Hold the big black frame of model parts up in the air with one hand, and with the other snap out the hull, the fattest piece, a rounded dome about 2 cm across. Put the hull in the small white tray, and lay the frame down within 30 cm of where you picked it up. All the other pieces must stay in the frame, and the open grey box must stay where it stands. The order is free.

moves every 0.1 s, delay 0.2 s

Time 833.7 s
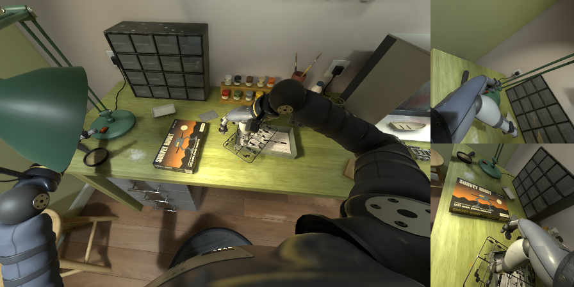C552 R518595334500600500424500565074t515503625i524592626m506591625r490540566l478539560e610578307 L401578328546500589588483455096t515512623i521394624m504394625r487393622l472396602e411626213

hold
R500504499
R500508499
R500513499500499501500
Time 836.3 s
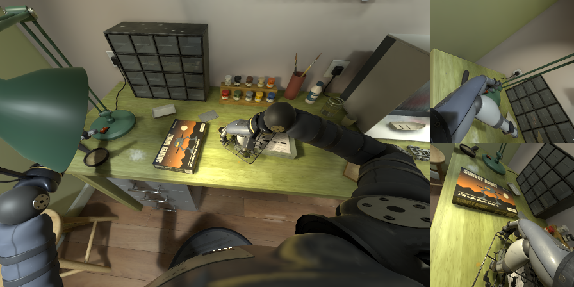C552 R518608334499600501423498564064t515505625i524584626m506584625r490540566l478539560e613582301 L401578328546500589588483455096t515512623i521394624m504394625r487393622l472396602e412626212

Rt500505500i500498500m500497500
Rt501517499i499494499m500492498r500500497l501500498
Rt502528497i499489498m500487497
Rt502528497i499486498m500488497r500500497l501500497
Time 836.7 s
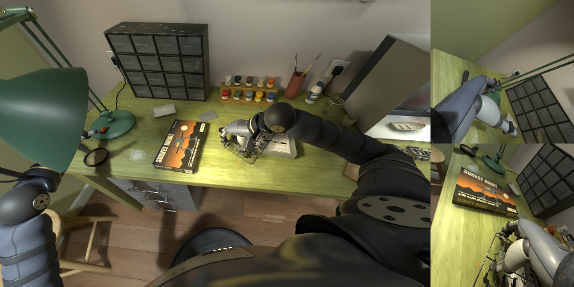C552 R518608334499600501423498564063t515504625i524580626m506584625r490540566l478539560e613582301 L401578328546500589588483455096t515512623i521394624m504394625r487393622l472396602e412626212

Rt502526496i499480497m500487498r500500497l501500497
Rt502526495i498478496r500500497
Rt502527495r500500497l500500498
Ri498481497r500500497l500500498
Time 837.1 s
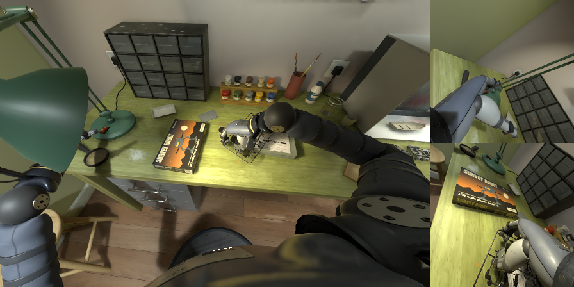C552 R518608334498600501423498564048t515513624i524579625m506573623r490540563l479539557e613582301 L401578328546500589588483455096t515512623i521394624m504394625r487393622l472396602e412626212

Ri499483498l500500498
Rt504529494r500501497l500501498
hold
Li501500500r500508501l500501501
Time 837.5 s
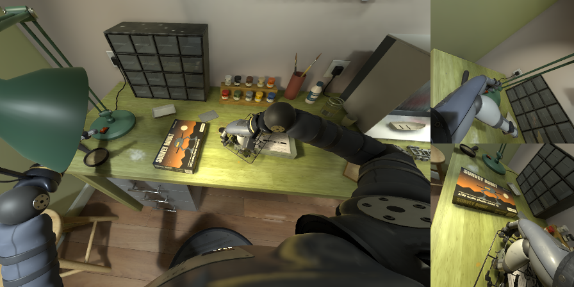C552 R518608334498600501423498564046t514512624i524576625m507570623r490540559l479539554e613582301 L401578328546500589588483455096t515512623i521394624m504394625r487393622l472396602e412626212

Ri498482497r500501499l500501499 Li502500500m501500500r500538496l502520507
Lm502500500r502563471l505552499
Li502500500r502554450l507563471
Rr499501499l500501499 Lr502527451l505542452
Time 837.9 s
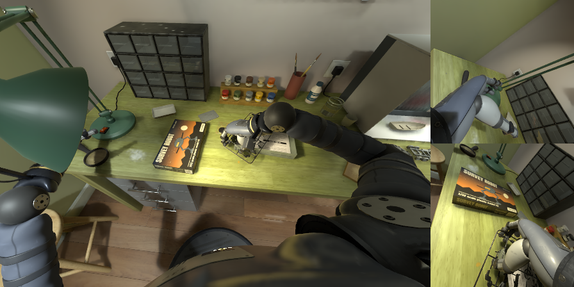C552 R518608334498600501423498564046t514513624i524577625m507570623r490541557l478541552e613582301 L401578328546500589588483455096t515512623i522395624m504394625r487418621l473407607e412626212

Lr501505472
Ll500500484
Ll501500498
R500498500 L501500500499500500500t500492501i500511501m500508500r500500499l501500497
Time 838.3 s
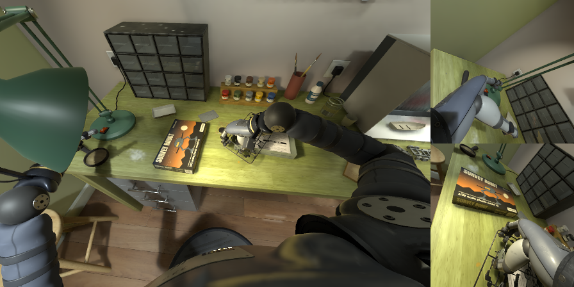C552 R518608334499600501423498564046t514513624i524577625m507570623r490542556l478542551e613582301 L401578328546500589588483455096t515512623i524395624m506394625r490460568l478461563e412626212

R500495500 L502500501498501499500t500488501i500515501m500512500r500500499
R500490500 L504500502495503497500t500488501i500513500m500512500
R500485500t504524495i498483497m499492499r500501500 L506500502492504495500t500488500i500511500m500512500
R498480499500499500500 L509499503490506494500t500487500i500512500m500512500
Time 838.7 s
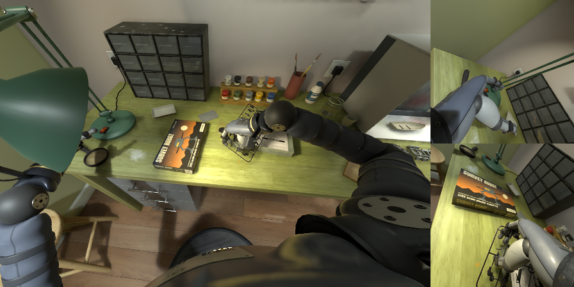C552 R518606334499600501423498564032t514520623i524570624m506565622r490542556l478542551e613582302 L401578328547501588587481454083t515503624i524407626m506403625r490460566l479461560e411626213

R494479498500497499500 L511500505487507493500t500487500i500513500m500512500
R487481496500493498500t504527493i499489498m500499500 L511500506486507493500t500488500i500512500m501512500
R479485493500490497500 L510500505486507493500t500489500i500512500m501512500
R473488491500487496500 L511501505486508493500t500490500i500510500m500512500
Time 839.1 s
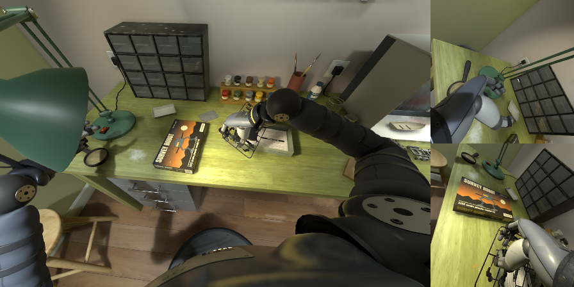C552 R516598333499600501421499562030t515518624i523566623m505559622r490543556l478542551e610580306 L406579330555511583580465452054t515488624i524422625m506417625r490460566l479461560e403622218

R470491490500484495500 L511500505486508492500t500491500i500505500m500510500
R469492489500483495500 L511500505486507492500t500496500i500503500m500505500
R469493489500484495500 L510500505486507493500t500497500m500503500
R469494489500484495500 L511500505487507493500t500500499
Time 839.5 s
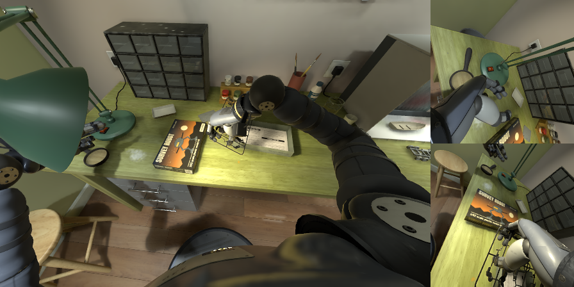C552 R504593329506600501410505544030t515518624i524567624m506560622r490543556l478542551e597581317 L411579331565520573569446453030t515477624i524432625m506431625r490460566l479461560e394616227

R468497489499484496500 L511501505487507493500t501491498i499506499m500506498r500500498l500500499
R468500489499484496500 L511501505486508493500t500497500i500501500m500501500r500500499l500499500
R468502489499484495500 L511501506486508493500t500493499i499504499m500504499l500500499
R468504489498484495500 L511500506486508493500t499502501i500497500m500498501r500500501l500500501
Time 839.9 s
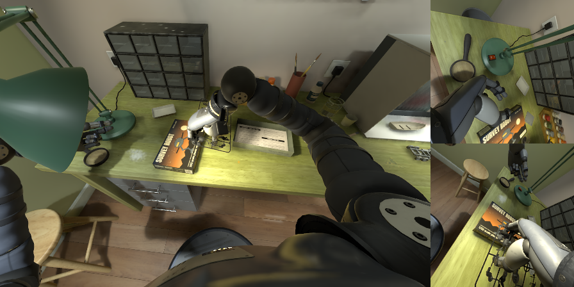C552 R493591325512599503403511523030t515518624i524567624m506560622r490543556l478542551e580580326 L416580333574525563559432458025t515474624i524434625m506434625r490460566l479461559e389610237

R467505489498484495500 L512501505486507492500e495485522
R470506490498485495500i498490499m500498499 L512501505486507492500t500503501e491482517
R474506491499486496500 L511501505487507493500e490480515
R480507493499490497500 L512502505488507494500e492481513
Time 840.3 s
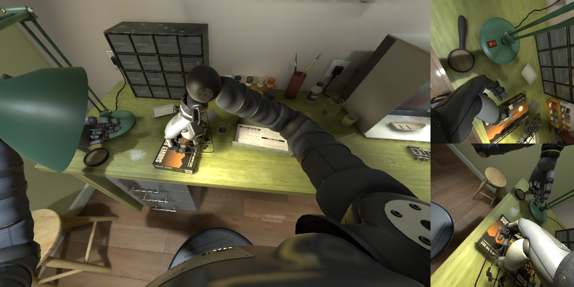C552 R477593320520598504402520496030t515518624i524567624m506560622r490543556l478542551e562578330 L422580335584528546545416470022t515472624i523434625m506435625r490460566l479461560e387603248

R488509496499494498500 L514505505489506494500e495485511
R494508498500497499500 L517509506491504495500e496489507
R498506499 L520514506495503497500e500497504
R500503500 L523518505498502499500
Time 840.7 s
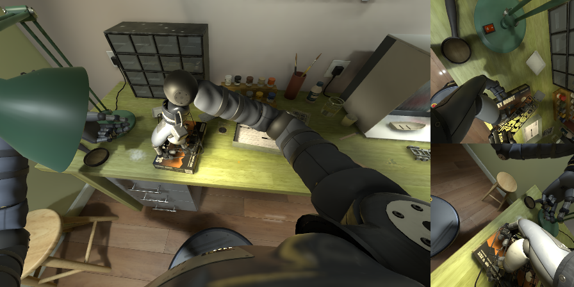C552 R470597317524597506405524482031t515518624i523568625m506559621r490543556l478542551e552578331 L428582337591527532534408482023t515472624i523434625m506434625r490460566l479461560e384596253

L525522505
L524521504
L521518504
R500500499 L516514503
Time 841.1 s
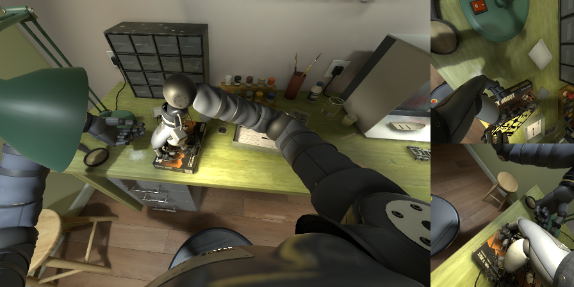C552 R469598317524597506405524482031t515518624i523568625m506559621r490543556l478542551e551578330 L438590339592526529532406484024t515472624i523434625m506434625r490460566l479461560e386597255

L511509502
L506505501
R500500500 L502502500
hold
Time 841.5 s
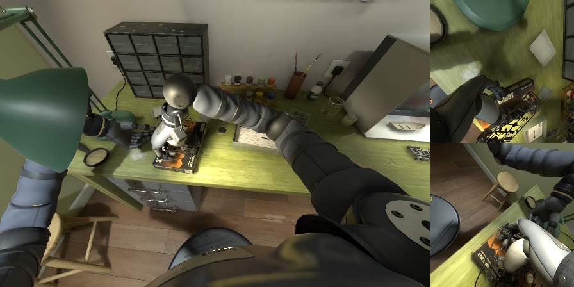C552 R469598317524597506405524482031t515518624i523568625m506559621r490543556l478542551e551579330 L444596340592526529532407484024t515472624i523434625m506434625r490460566l479461560e389601256

hold
R501500502500500498500 L501499503499499501500
R502501505501501496500 L502498506499498502500
R504503509503502492500 L505497510499497504500
R505504512504503489500 L506497512499497505500
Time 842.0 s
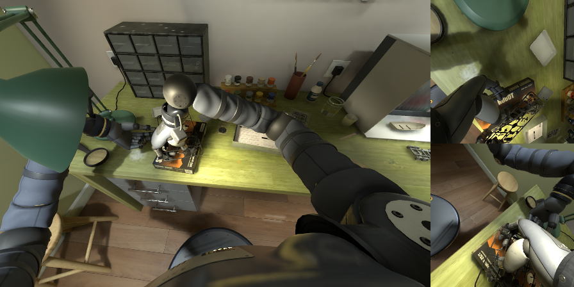C552 R470598317525597506405525482031t515518624i523568625m506559621r490543556l478542551e551578330 L444596341592527530532407485024t515472624i523434625m506434625r490460566l479461560e390601256

R505504514504503488500 L505497511499497504500
R505504513503503489500e492483504 L503498507499498503500
R504503510503502491500e497480505 L501498503
R503502506502501494500t503528493e497486503 L500500501
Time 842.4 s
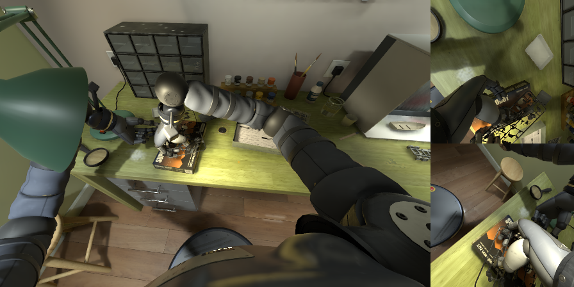C552 R472599322539592509409540487031t515518624i523568625m506559621r490543556l478542551e548574331 L446595346588533533538409488024t515472624i523434625m506434625r490460566l479461560e391599262

R501500503e499495501
Re501497501
R500500500
hold
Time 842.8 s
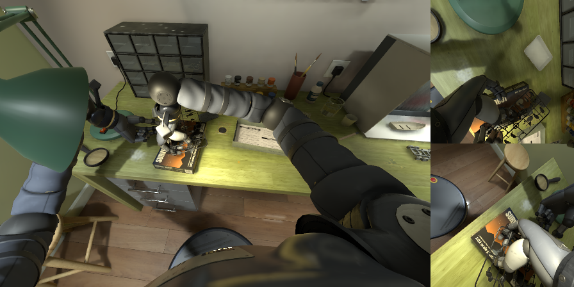C552 R474600325548587511413549490031t514518624i523568625m506559621r490543556l478542551e546569333 L446595347588534534540409488024t515472624i523434625m506434625r490460566l479461560e392598263

hold
hold
L503500501
L507500502
L513501503
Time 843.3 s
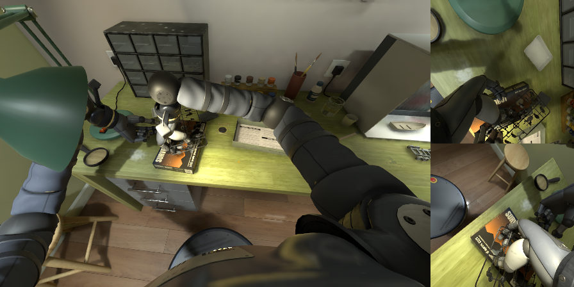C552 R473600326547587511413548490031t514518624i523568625m506559621r490543556l478542551e546568333 L447595347588534534540409488024t515472624i523434625m506434625r490460566l479461560e392598263

L518502504500499500500
L520502505
L519501504500499500500
L514501503
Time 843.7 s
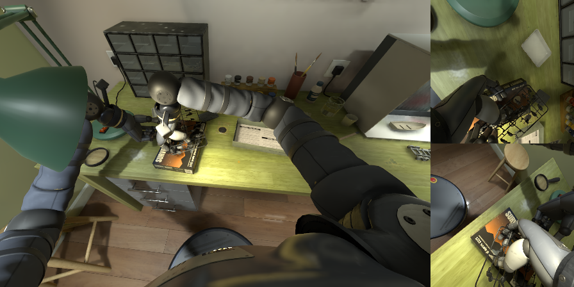C552 R473600325547587511413548490031t514518624i523568625m506559621r490543556l478542551e547568333 L453595348587534534540409489024t515472624i523434625m506434625r490460566l479461560e394599266

L509501502
L504501501
L501500500
hold
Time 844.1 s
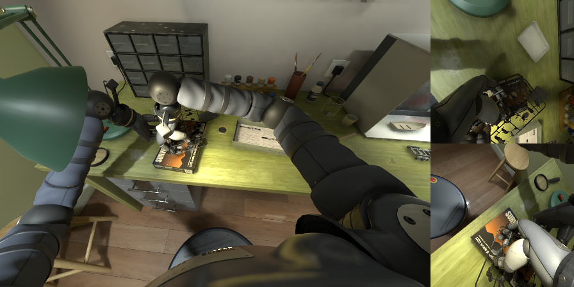C552 R473600325547587511413548490031t514518624i523568625m506559621r490543556l478542551e546568333 L458596350587534535540409489024t515472624i523434625m506434625r490460566l479461560e398600269

Lt500494500i500504500m500505500
hold
Li500504500m500505500
Lt500495500i500504500m500505500
Lt500496500i500504500m500505500
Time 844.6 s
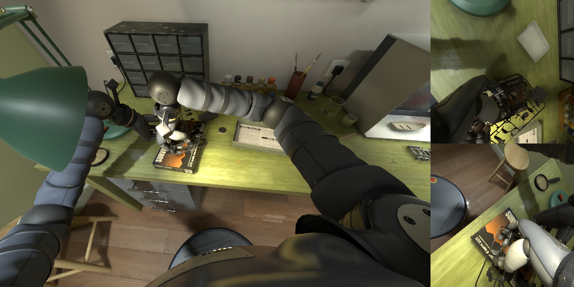C552 R473600325547587511413548490031t514518624i523568625m506559621r490543556l478542551e546568333 L458596350587534535540409489016t515469624i523436625m506438625r490460566l479461560e398600269

Lt500496500i500504500m500505500
Lt500501500i500499500m500506500
Lm500506500
Lt501489497i499505499m499504498l500500499
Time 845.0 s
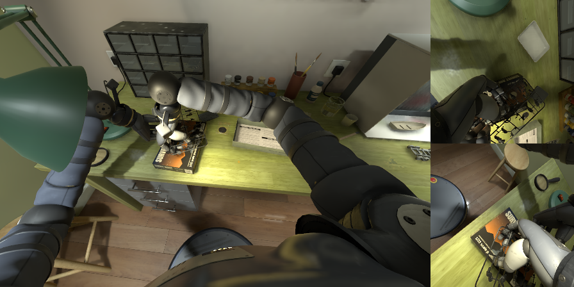C552 R473600325547587511413548490031t514518624i523568625m506559621r490543556l478542551e546568333 L458596350587534535540409489009t515465625i524439626m506444626r490460566l479461560e398600269

Lt503467485i498516494m499512492r500499498l500500498
Lt507452471i496525489m498521485r500500497l501500497
Lt507451465i495527486m497525482r500500497
Lt505455468r500500497l501499497
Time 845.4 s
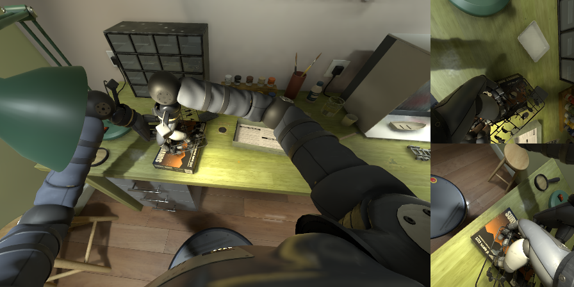C552 R473600325547587511413548490030t514519624i523568625m506559621r490543556l478542551e547568333 L458596350587534535540409489004t517462624i524441625m507446625r490460565l478461559e398600269

Rt502517494i499487497m500493499 Lt504458469i496523488m498522485r500500497
Rt501510497i499488497m500493499 Lr500500497l501499498
Rt501510497i499488497m500493499 Li496521489r500500497l500500498
R500501500500500500500t502512496i499489498m500494499
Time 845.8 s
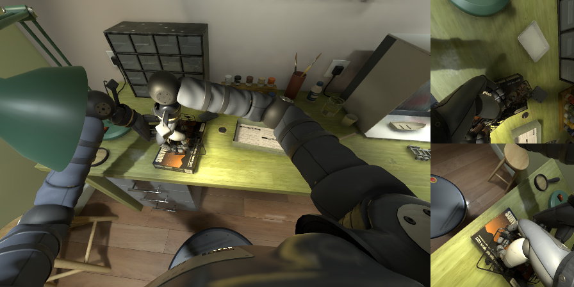C552 R473600326548587511413548491001t516541619i522558623m506555621r490543555l478542551e546568333 L458596350587534535540409489000t520456622i522446623m506449624r490460561l479460555e398600269

Rt503514495m500494499 Lr500499497l500500498
R500500500500500500500t503516494i499490498m500494498 L500500500
Rt504517493
Lr500499498l500499499
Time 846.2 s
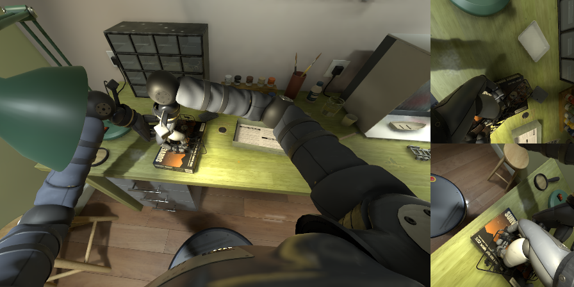C552 R473599326548587511413549492000t515540621i523554624m506552622r490542555l478542551e546567333 L458596349587534535540409489000t521456622i522447623m506449624r490459558l479460553e398600269

hold
hold
Rt504515494i498492497 Lt501459469i497519490r499499499l500499499
Rt502507498i499496499m499498499r500501500
Rt500499500i500501500m500501500r500500499
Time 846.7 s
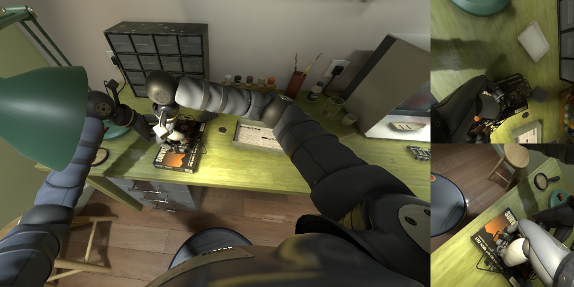C551 R472599327549586512414550492000t515540621i523554624m506552622r490542555l478542551e544567334 L457595350587534535540409489000t522456622i522447623m506449624r490458556l478459552e396599270

Rt500499500i501502500m500502500r500499500
Rt500498500i500503500m501503500r500499500
Rt501498500i500503500m500504500 Lt499458469i496518491r500499500
Rt501489501i500511500m501513501r500499502l500499501
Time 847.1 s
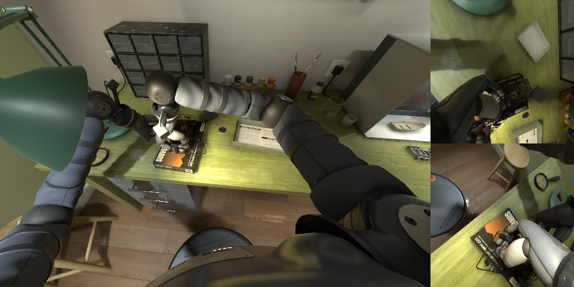C552 R473599326549586512414550492002t514537622i523556624m506553622r490543555l478542551e546567333 L458596349587534535540409489000t523456622i523447623m506450623r490458556l478458551e398600269

Rt501476502i501522500m500521502r500499507l501498505
Rt501467502i500531500m500528503r500499506l500499504 Lt501459469i497520489
Rt500474501i500524500m499525502r500500509l501498504
Rt500487501i500513501r500500507l501499504
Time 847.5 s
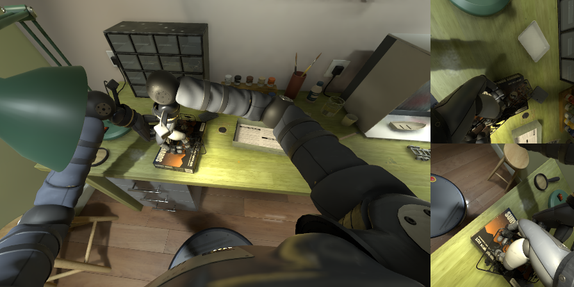C552 R473599326548587511413549491025t515527623i524568625m507566623r490541557l478541552e546567333 L458596349587534535540409489000t522456622i522448623m506449624r490457556l478458551e398600269

Rt499497500i500503501r500500508
Rm500503500r500501506
Rl500500502
Rr499502503
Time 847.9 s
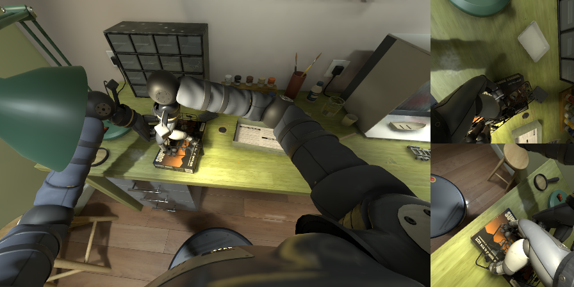C552 R473599326548587511413549491074t515502625i524592625m506590625r490539566l479539558e546567333 L458596349587534535540409489000t522455622i522448623m506449624r490457556l478458551e398600268

hold
Ri500498500
R500501499499499500500
R500501499499499501500i499498500r500501501
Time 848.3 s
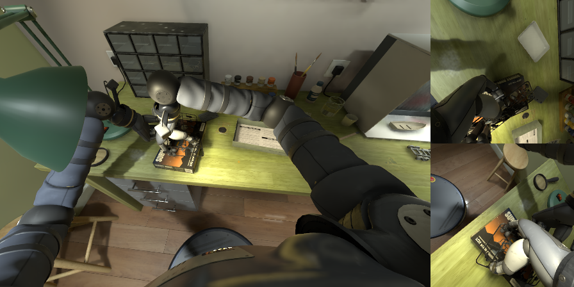C552 R473599326548587511413548492074t515503624i524593626m506591625r490539568l479539560e546567333 L458596349587534535540409489000t522455622i522448623m506449623r490457556l478458551e398600268

R500502499499499503500
R501502499498498505500r500501500
R501501499497497506500
R500501499497496507500r500501499
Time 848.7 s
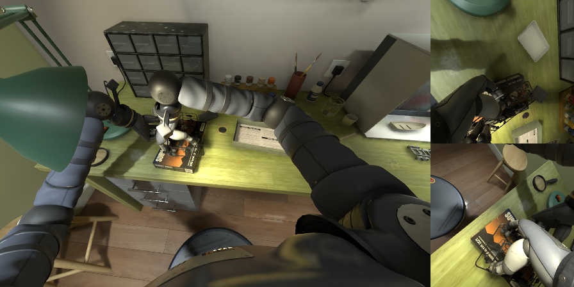C552 R473599325546588511412547491074t515503624i524591625m506591625r490540569l479539560e547568333 L458596349587534535540409488000t522455622i521448623m506449624r490457556l478458551e398600268

R500501499497496509500
R500500499496496510500r500501499
R500500500496496511500i501499500r500501499
R500499499496495512500
